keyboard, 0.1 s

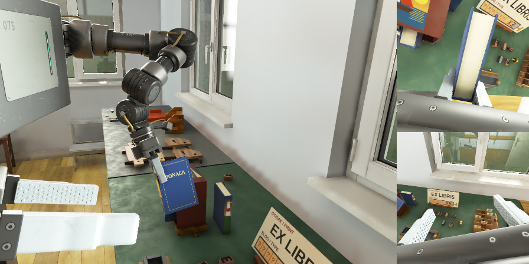R -86 141 223, 83 30 46, 54 -24 -81, 110. L -101 374 753, 39 90 -21, 34 -36 -87, 27. Camera 611, 1 29 96, 100 -2 0

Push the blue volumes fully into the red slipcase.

L> a18 f17 w3 i3 j1 x27
